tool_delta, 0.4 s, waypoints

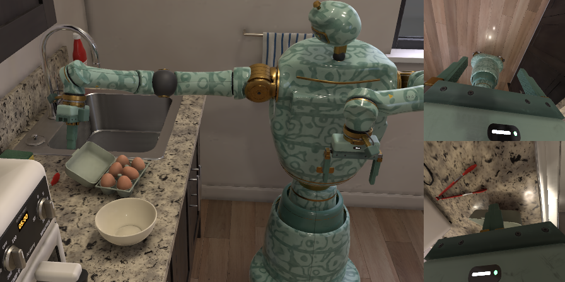R -420 689 1173, -10 92 -38, 22 39 89, 0. L 362 677 984, 0 100 0, -100 0 8, 110. Camera 781, 0 50 87, 100 0 0

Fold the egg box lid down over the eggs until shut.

R493516537499501500501 L500500499500500500500
